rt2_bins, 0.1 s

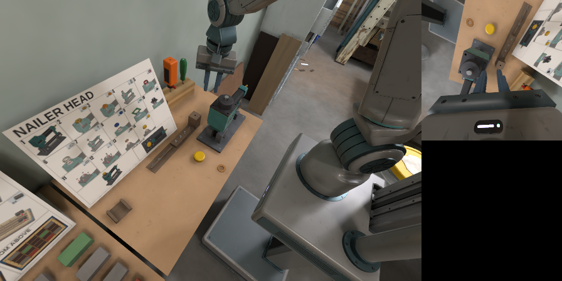R 492 4 263, 0 0 -100, 84 54 0, 22. Base. Camera 253 453 650, 24 -56 -79, -81 -57 16

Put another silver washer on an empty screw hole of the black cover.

0 132 142 117 128 128 119 204 128 128 128
